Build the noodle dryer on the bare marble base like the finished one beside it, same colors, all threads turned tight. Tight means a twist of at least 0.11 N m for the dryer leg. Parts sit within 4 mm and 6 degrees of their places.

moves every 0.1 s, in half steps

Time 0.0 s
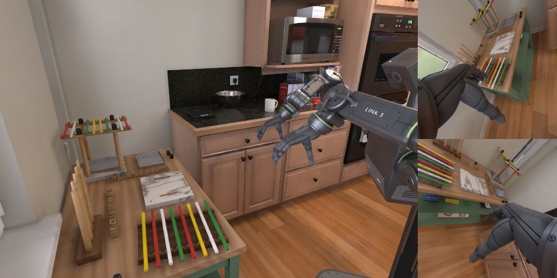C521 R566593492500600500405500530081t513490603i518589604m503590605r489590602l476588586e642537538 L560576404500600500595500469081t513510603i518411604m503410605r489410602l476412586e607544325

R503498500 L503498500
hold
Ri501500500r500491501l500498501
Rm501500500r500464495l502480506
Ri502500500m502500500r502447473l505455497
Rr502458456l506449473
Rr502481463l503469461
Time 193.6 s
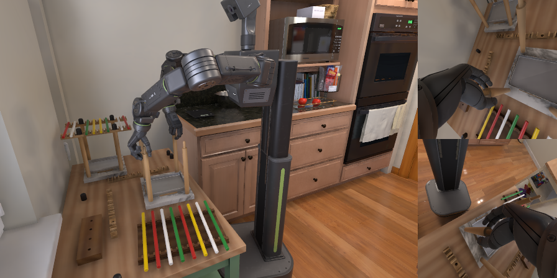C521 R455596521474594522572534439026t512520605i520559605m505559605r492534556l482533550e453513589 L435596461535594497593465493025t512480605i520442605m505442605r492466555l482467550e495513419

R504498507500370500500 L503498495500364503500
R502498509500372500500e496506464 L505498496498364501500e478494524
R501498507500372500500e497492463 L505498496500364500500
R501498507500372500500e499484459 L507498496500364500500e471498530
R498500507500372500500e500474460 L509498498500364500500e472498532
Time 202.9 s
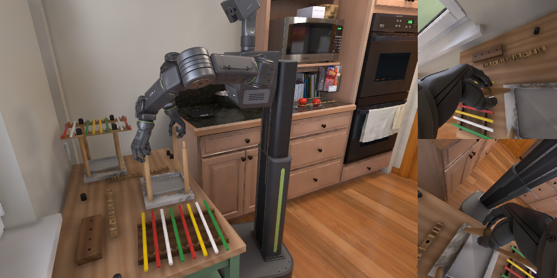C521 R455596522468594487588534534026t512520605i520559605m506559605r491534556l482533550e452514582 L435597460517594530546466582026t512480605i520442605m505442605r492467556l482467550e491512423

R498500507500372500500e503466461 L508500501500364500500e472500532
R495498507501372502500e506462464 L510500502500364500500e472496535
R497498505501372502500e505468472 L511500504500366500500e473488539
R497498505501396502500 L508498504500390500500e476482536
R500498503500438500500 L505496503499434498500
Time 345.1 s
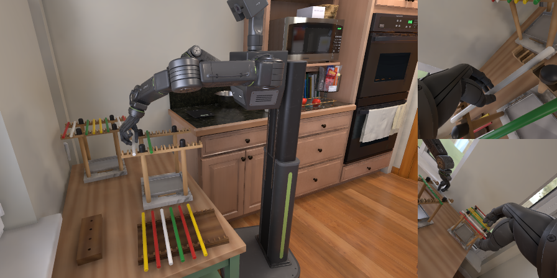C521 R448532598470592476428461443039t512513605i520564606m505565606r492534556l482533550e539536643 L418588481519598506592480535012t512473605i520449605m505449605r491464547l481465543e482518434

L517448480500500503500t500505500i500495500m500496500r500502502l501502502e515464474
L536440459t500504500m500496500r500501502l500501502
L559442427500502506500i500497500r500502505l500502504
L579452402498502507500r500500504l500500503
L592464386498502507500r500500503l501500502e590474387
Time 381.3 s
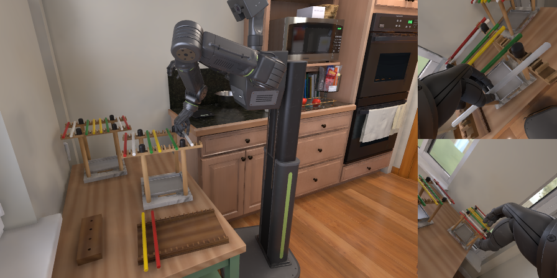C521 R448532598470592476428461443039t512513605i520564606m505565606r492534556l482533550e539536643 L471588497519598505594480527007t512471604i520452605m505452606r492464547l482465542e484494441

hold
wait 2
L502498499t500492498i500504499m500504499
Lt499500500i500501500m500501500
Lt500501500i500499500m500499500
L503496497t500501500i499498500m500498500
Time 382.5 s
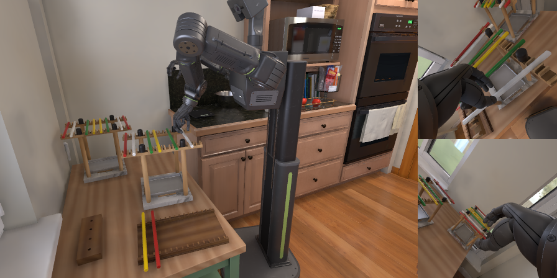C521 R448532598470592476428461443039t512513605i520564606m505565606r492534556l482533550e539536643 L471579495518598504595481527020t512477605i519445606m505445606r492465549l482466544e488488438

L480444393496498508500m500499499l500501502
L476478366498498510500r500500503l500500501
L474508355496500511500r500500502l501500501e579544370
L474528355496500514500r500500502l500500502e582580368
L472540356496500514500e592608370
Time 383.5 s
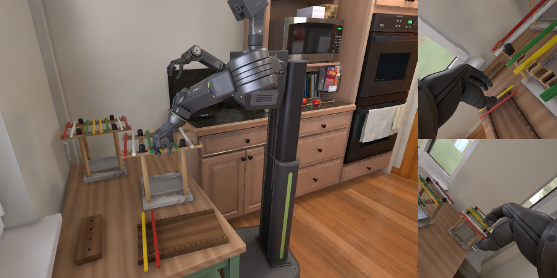C521 R448532598470592476428461443039t512513605i520564606m505565606r492534556l482533550e539536643 L458585438501600501596499528021t513477605i519444606m505444605r492466555l482467550e528515391

Re494506500 L478588375493498514500e552552484
L480606393494498515500e525554495
L482620411494498515500
L489634431496500514500
L493640448495500512500
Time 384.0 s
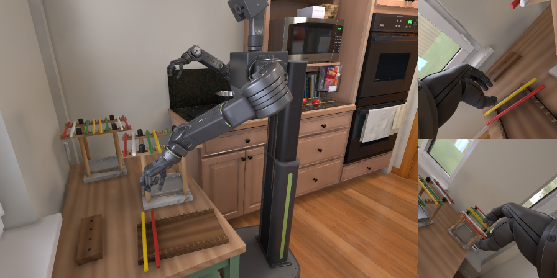C521 R448532598470592476428461443039t512513605i520564606m505565606r492534556l482533550e538537643 L453608415491600497595510529021t513477605i519444606m505444605r492466555l482467550e534526390

L497640466496500511500
L499632480498500510500
L501608492
L503580500e473548523
L503546503
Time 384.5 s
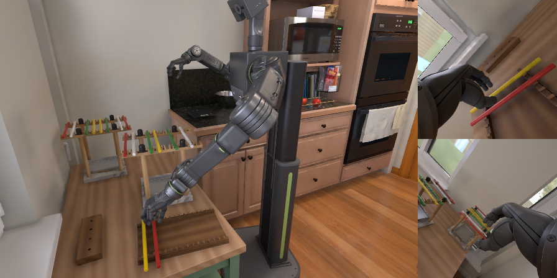C521 R448532598470592476428461443039t512513605i520564606m505565606r492534556l482533550e538537643 L452634410485599496594515529021t513477605i519444606m505444605r492466555l482467550e527540394

hold
hold
hold
hold
L500512500
L497526500
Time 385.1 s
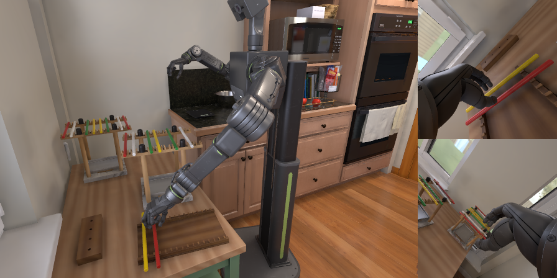C521 R448532598470592476428461443039t512513605i520564606m505565606r492534556l482533550e539537643 L452637410485599495594516529021t513477605i519444606m505444605r492466555l482467550e526542396

L496540498
L497544500
L499542498
L500536500
L500522500
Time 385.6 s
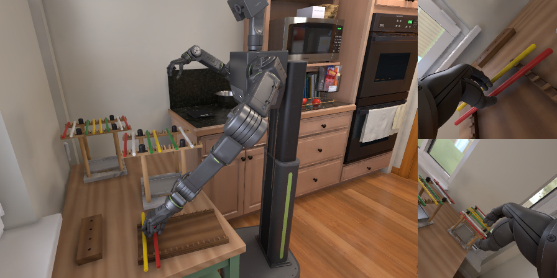C521 R448532598470592476428461443039t512513605i520564606m505565606r492534556l482533550e539537643 L451646410485599496594516529021t513477605i519444606m505444605r492466555l482467550e523549399

hold
hold
hold
hold
Le510510499
Le526522499
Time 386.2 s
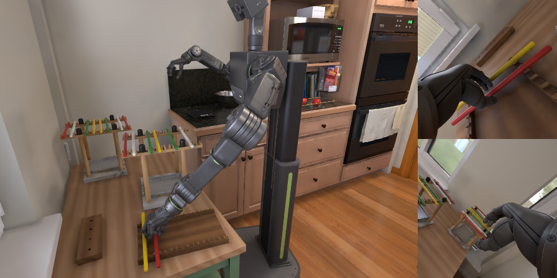C521 R448532598470592476428461443039t512513605i520564606m505565606r492534556l482533550e539537643 L451647410485599495594516529021t513477605i519444606m505444605r492466555l482467550e524550400

Le538532499
L503500497e541536502
Le541538505
Le541538508
Le537538510
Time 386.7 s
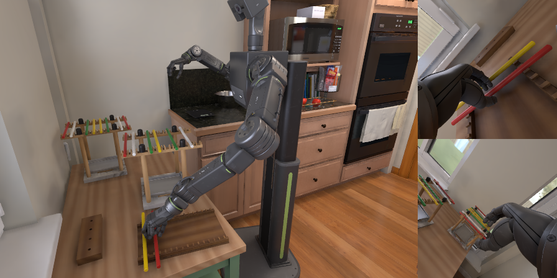C521 R448532598470592476428461443039t512513605i520564606m505565606r492534556l482533550e539537643 L451648410485599496594515529021t513477605i519444606m505444605r492466555l482467550e532557400

Lt500496500i501504500m500503500e536536511
Lt500494500i501506500m500505500
L502500499t500494500i500506500
Lt500494500i500507500m500505500
Lt500494500i500507500m500505500
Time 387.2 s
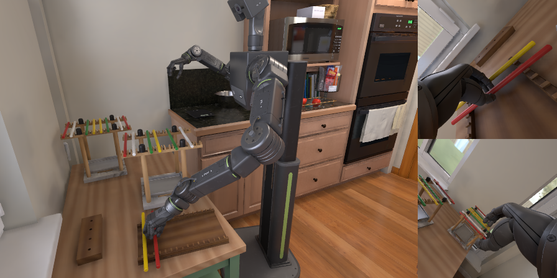C521 R448532598470592476428461443039t512513605i520564606m505565606r492534556l482533550e539537643 L451648410485599496594516529009t513472605i521450606m505450605r492466555l482467550e537562402

Lt500499499i500501499m500505500
Lt500493498i499505498m500501499
L503502500t501487495i498507497m500503497r500500498l500500498
L503498500t502481493i498509497m500505496
L502484499m500506497r500500497
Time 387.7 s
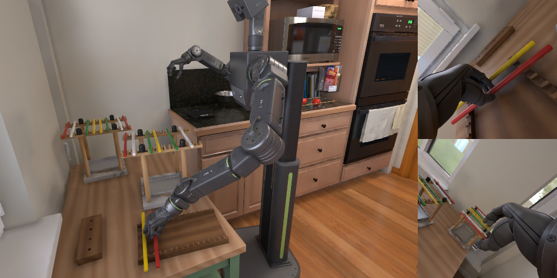C521 R448532598470592476428461443039t512513605i520564606m505565606r492534556l482533550e538537643 L451648410485599496594516529007t513470605i521451606m505451605r492466554l482467549e537562402

L502462499500502500500i498510496l501500498
L502432499500514500500t502484494r500500498
L503404503499532498500r500500498l500500498
L503376503500552497500
L505364506502564496500r500500498l500500498
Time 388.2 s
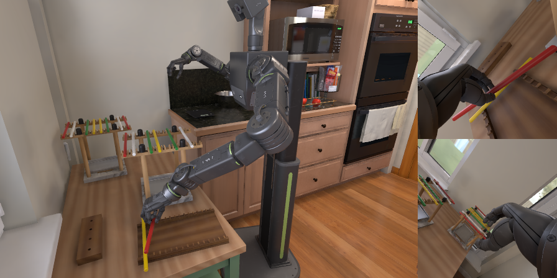C521 R448532598470592476428461443039t512513605i520564606m505565606r492534556l482533550e539537643 L451630410486599498599515509007t512471605i521452606m506450605r492466551l482467546e539550395

L505376506502562496500
L505400509502554499500r500500498l500499498
L505418509502546499500
L504426507502544499500
L504422507500546497500r500499499l500499499
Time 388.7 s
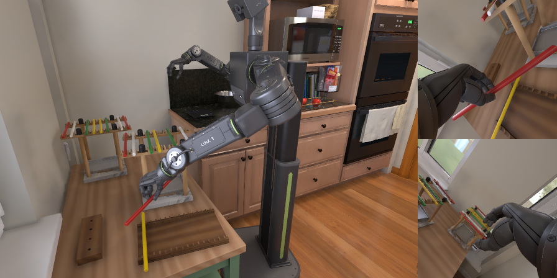C521 R448532598470592476428461443039t512513605i520564606m505565606r492534556l482533550e539537643 L452609412488599503595513471007t512471605i521452606m506450605r492466548l482466544e540530389

L504414515500554497500
L507406523500562497500
L509396532500572497500
L511388538500580497500t503483494m499507497r499499499
L514388548499584498500
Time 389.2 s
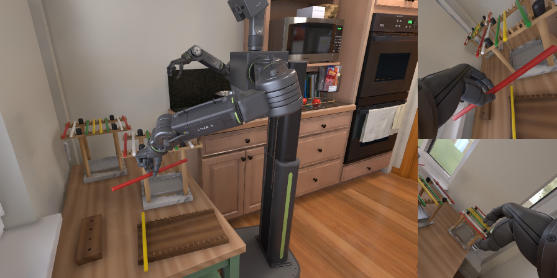C521 R448532598470592476428461443039t512513605i520564606m505565606r492534556l482533550e539537643 L453588418493600507569510429007t512471605i521452606m505450605r492465547l482465543e541525388

L518394558499586498500e463478505
L521408571497586497500e450476509
L526422583497586497500e441478514
L532444596496586498500e435484519
L534462605496586498500e430488523
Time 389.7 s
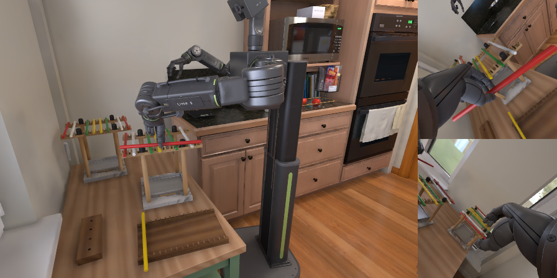C521 R448532598470592476428461443039t512513605i520564606m505565606r492534556l482533550e539537643 L458572433498600507519508402007t512471605i521452606m505451605r491465547l482465543e532520390

L536482611496586498500e420492529
L537494615496586498500e415492536
Re501498502 L538502620497586500500e407480545
L539504624496586501500e403460556
L543506628497586503500e398446571
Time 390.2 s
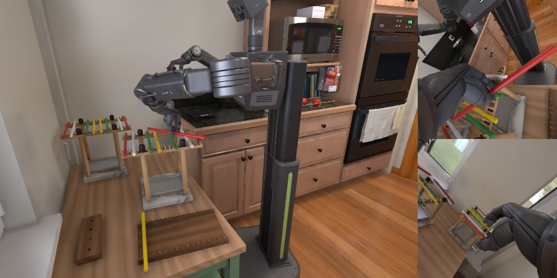C521 R448532598470592476428461443039t512513605i520564606m505565606r492534556l482533550e539537643 L467571461502600503450504414007t512471605i521452606m505451605r491465547l482465543e514516398

L544506633497584503500e392444589
L547510639497582503500t504483494r500499500e392450605
L548514640497580503500e394470619
L548522635498572501500e406486621
L542530621500560503500e422490621
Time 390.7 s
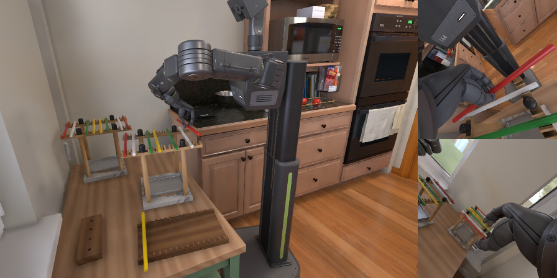C521 R448532598470592476428461443039t512513605i520564606m505565606r492534556l482533550e539536643 L476574490501600499410501457007t513471605i521452606m505451605r491464547l482465543e491507421

L532538591501538502500e445498596
L522538557501520502500
L512526527
hold
hold
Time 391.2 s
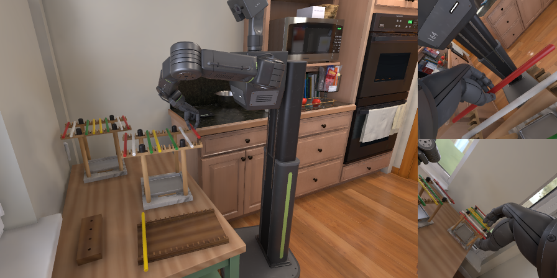C521 R448532598470592476428461443039t512513605i520564606m505565606r492534556l482533550e539536643 L480580501500600500405500470007t513471605i521452606m505451605r491464547l482465543e483508434

hold
hold
L500510500503496500500
L500522500504494502500
L499532498504492502500
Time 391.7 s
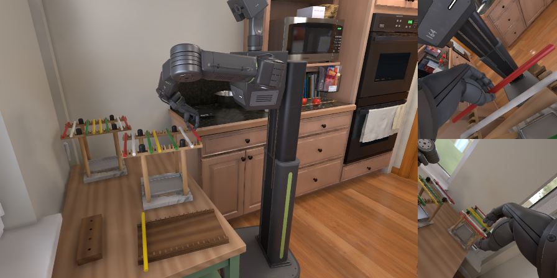C521 R448532599470592476428461443039t512513605i520564606m505565606r492534556l482533550e539536643 L479581501500600501405500468007t513471605i521452606m505451605r491464547l482465543e483509434

L502534499504494502500
L502532499
L503528500
L502518499
hold
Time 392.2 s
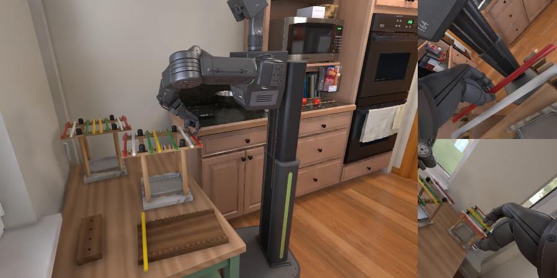C521 R448532598470592476428461443039t512513605i520564606m505565606r492534556l482533550e539536643 L479588501500600503406500465007t513471605i521452606m505451605r491464547l482465543e483514433

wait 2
Lt502491498i499505499m500503499
L503498497t501500500i500501500m500501500e500492503
Lt500501500i500499500m500499500
L502496499t500501500i500498500m500498500
L502482499500498500500t500501500i500498500m500498500
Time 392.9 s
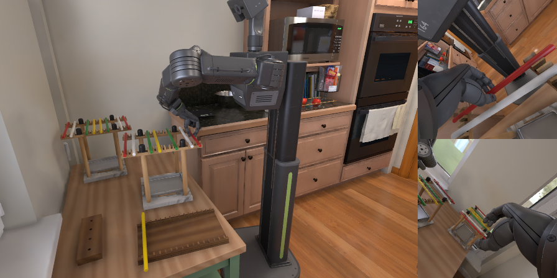C521 R448532598470592476428461443039t512513605i520564606m505565606r492534556l482533550e539537643 L479588501499600502406500465010t513473605i521451606m505450605r491464547l482465543e483513434

L500464494500494500500t500502500i500497500m500497500
L493448470500478500500t500505499i499494499m500495500r500502502l500501502
L482440439500460500500m500496500r500503503l500501503e546464424
L471446401500438500500r500501505l500502504e570466396
L463458376500424500500t500501500r500500504l500500503e587474387
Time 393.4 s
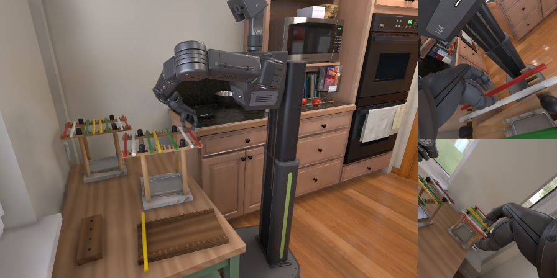C521 R448532599470592476428461443039t512513605i520564606m505565606r492534556l482533550e539536643 L476578493499600502415500447021t513477604i520444605m505444605r491466550l481466546e490507422

L458470367500416500500r500500502e599488388
L460478369499412498500r500500502l501500501e604506396
L462482378499412498500l501500501e602516411
L463486382499412498500r500500502e598514427
L464490386500414500500r500500502l500500501e594508441
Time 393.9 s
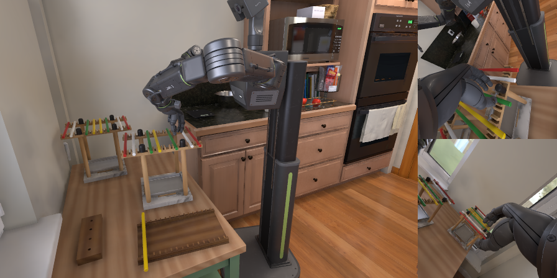C521 R448532598470592476428461443039t512513605i520564606m505565606r492534556l482533550e539536643 L467573465499600501466501406021t513478604i520443605m505444605r492466554l482466549e512507400

L464498389500414500500e588510452
L462512393500414500500e579524460
L463526398499412498500l500501501
L464544405499412498500
L465556412497412500500e547530481
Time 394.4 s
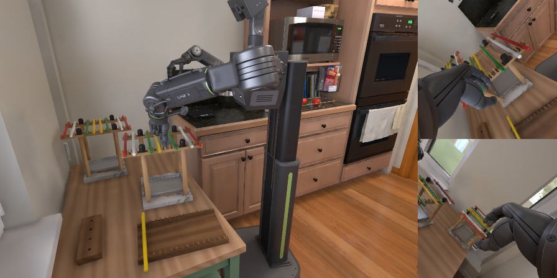C521 R448532598470592476428461443039t512513605i520564606m505565606r492534556l482533550e539536643 L458576442499600500532501405021t513478604i520443605m505444605r492466555l482467550e529512392

L467570421498414501500l501500500e535538486
L469580426498414501500e523536491
L470588431500412500500e509532495
Re497500500 L470594434498412501500e496532501
Re497498500 L470600436498412501500e483536504
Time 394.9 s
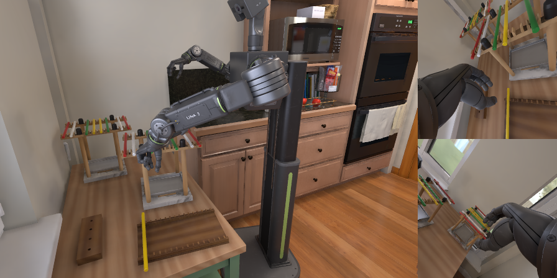C521 R448532598470592476428461443039t512513605i520564606m505565606r492534556l482533550e539536643 L451594425501600500584499445021t513478604i520443605m505444605r492466555l482467550e533519390

L471606438500414503500
L470614439500414503500
L471622441500414503500
L473630447498420501500
L479632457498430501500
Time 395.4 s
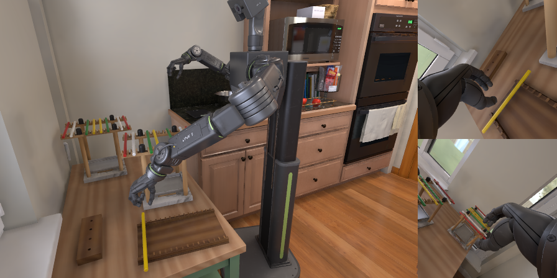C521 R448532598470592476428461443039t512513605i520564606m505565606r492534556l482533550e539536643 L444619411501600501600499507021t513478604i520443605m505444605r492466555l482467550e526532393

L486612475497452503500
L494586490498472504500
L499550498
hold
hold
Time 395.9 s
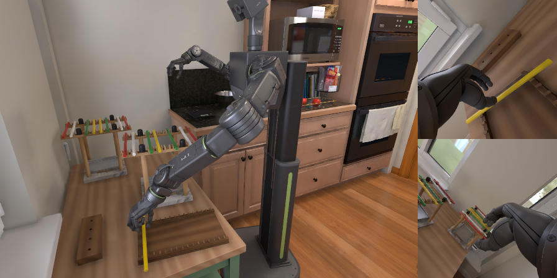C521 R448532598470592476428461443039t512513605i520564606m505565606r492534556l482533550e539536643 L442636407500600500596500529021t513478604i520443605m505444605r492466555l482467550e522545398

hold
hold
hold
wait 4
L500512500
L498526501
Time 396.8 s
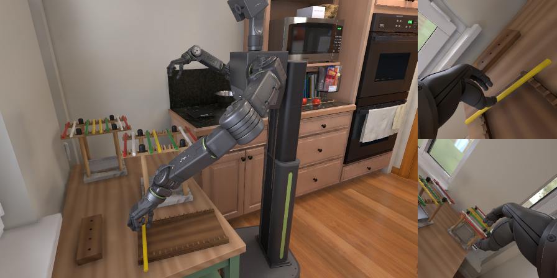C521 R448532598470592476428461443039t512513605i520564606m505565606r492534556l482533550e539536643 L442637408499600500596501529021t513478604i520443605m505444605r492466555l482467550e521546399

L498540501
L501546502
L503544500
L503536500
L502520499
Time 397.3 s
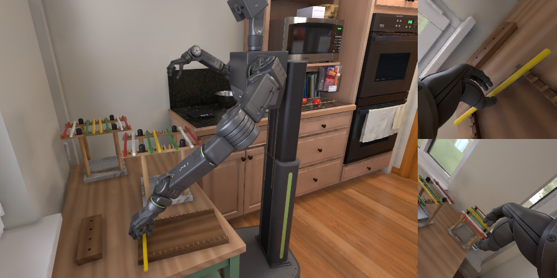C521 R448532598470592476428461443039t512513605i520564606m505565606r492534556l482533550e539536643 L442646408500600500596500529021t513478604i520443605m505444605r492466555l482467550e519552403

L503510500500500500500
hold
hold
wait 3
Lt500495500i500504500m500505500
L500500500
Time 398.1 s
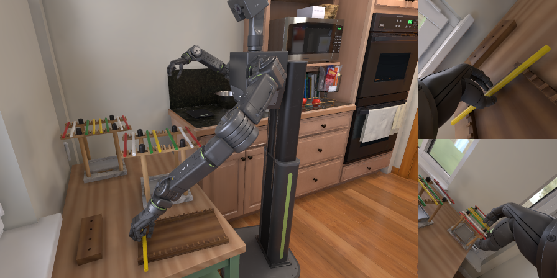C521 R448532598470592476428461443039t512513605i520564606m505565606r492534556l482533550e539536643 L442648408500600500596500529017t513475605i520445605m505446605r492466555l482467550e519553403

Lt500495500i500504500m500505500
Lt500496500i500505500m500505500
Lt500496500m500505500
Lt500501500i500505500m500500499
Li500505500m500499500
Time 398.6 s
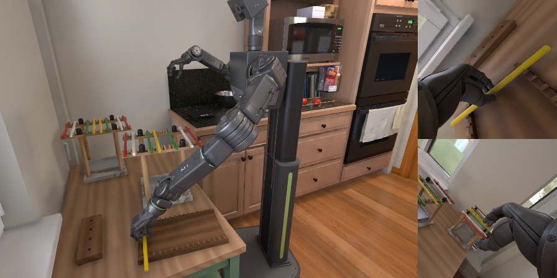C521 R448532598470592476428461443039t512513605i520564606m505565606r492534556l482533550e539536643 L442648408500600500596500529010t513473605i520451606m505451606r492466555l482467550e518553404

L502498499t500493498i499502499m500504499e493492501
L502482499t501486496i498503498m500507498r500500498l500500498
L503462500t501482494i498505497m499508497
L503432500i499507497r500500497
L503404500m499508496l501500498
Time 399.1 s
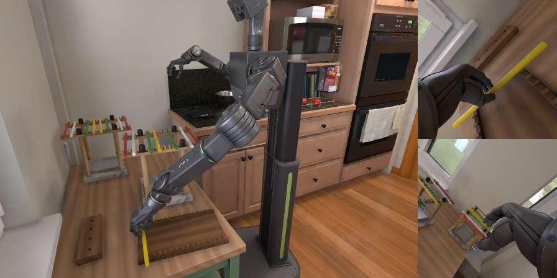C521 R448532598470592476428461443039t512513605i520564606m505565606r492534556l482533550e539536643 L442640408500600500596500529007t513471604i520451605m505451606r492466553l482467548e519548401

L503376500t501485495r500500498
L503356500500500500500r500500498l501500498
L503346500500500503500e540422464
L503342500r500500498l500500498e544424468
L503340503e542432475
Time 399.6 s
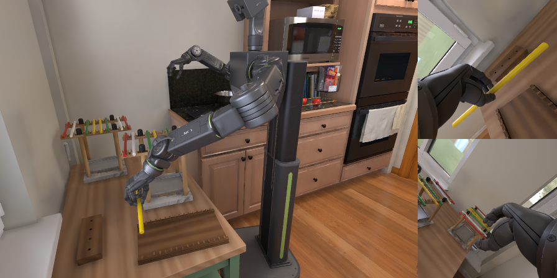C521 R448532598470592476428461443039t512513605i520564606m505565606r492534556l482533550e539536643 L442609408498600499596502530007t513471604i520451605m505452605r492467550l482467545e528532392

L504340507501500502500r500500498l500500498e539440480
L502342521500500503500
L505350540
L507368573
L510392604498500501500r500499499l500499500
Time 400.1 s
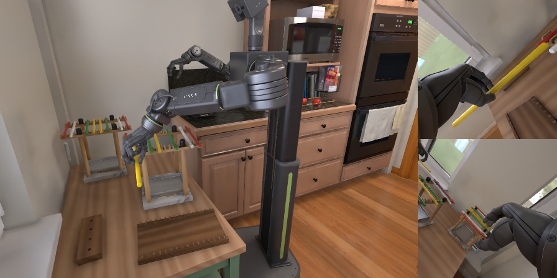C521 R448532598470592476428461443039t512513605i520564606m505565606r492534556l482533550e539536643 L442577416496600499595504530007t513471604i520451605m505452605r492467549l482467544e534522389

L511428630500498503500
L512458647e428488524
L513484657500500503500e411492534
L512498660500500503500e395476550
L515506660e382454568
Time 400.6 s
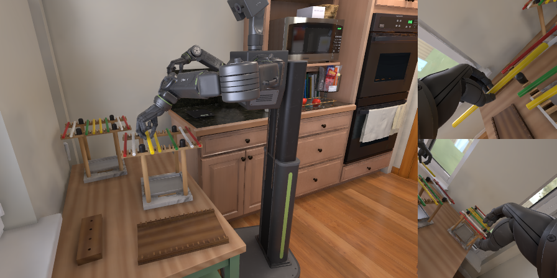C521 R448532598470592476428461443039t512513605i520564606m505565606r492534556l482533550e539536643 L445570449494600498595506530007t513471604i520451605m505452605r492466548l482466544e519519395

L515508657501500502500e378430588
L515508657500500503500e376416613
L516510655e384410635
L513518646e399418646
L513526630e418434651
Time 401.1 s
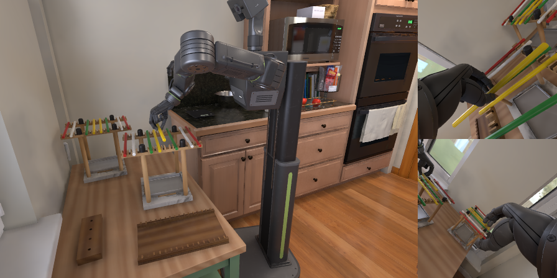C521 R448532598470592476428461443039t512513605i520564606m505565606r492534556l482533550e539536643 L447573482493600497595508531007t513471604i520451605m505452605r492466548l482466544e493502420

L510536589e445458620
L508542546501500502500e468476580
L506532513
hold
hold
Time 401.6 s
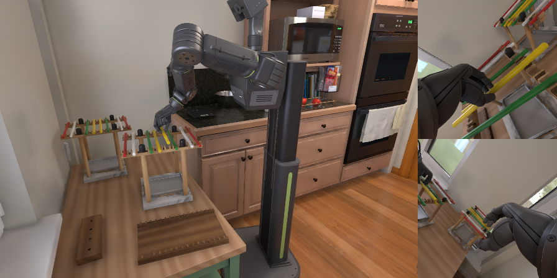C521 R448532598470592476428461443039t512513605i520564606m505565606r492534556l482533550e539536643 L448580491492600497595508531007t513471604i520451605m505452605r492466548l482466544e485496437

hold
hold
L503510500496502498500e496496511
L502522499493504498500e491500523
L503532497493504498500e489506525
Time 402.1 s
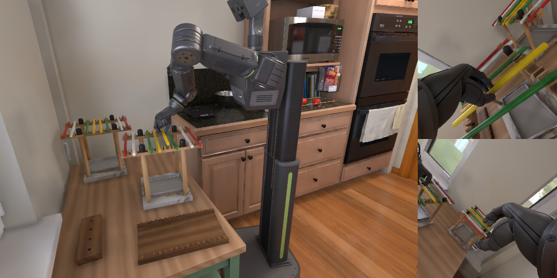C521 R448532598470592476428461443039t512513605i520564606m505565606r492534556l482533550e539536643 L448582491493600495595508529007t513471604i520451605m505452605r492466548l482466544e484496439

L503534497494504500500
L503532497
L503526497
L503518497
L503508497500500500500
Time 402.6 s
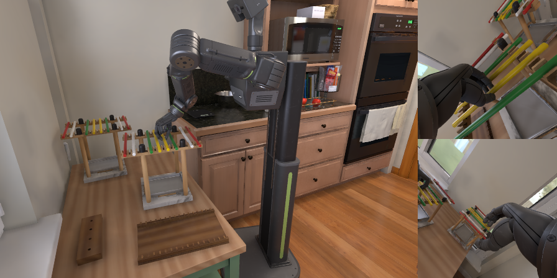C521 R448532598470592476428461443039t512513605i520564606m505565606r492534556l482533550e539536643 L448589491493600493596508528007t513471604i520451605m505452605r492466548l482466544e482500441

hold
hold
Lt500492498i499503499m500504498
Lt500501500i500501500m500501500
L502498499i500499500m500499500
L502496499t500501500i500498500m500498500
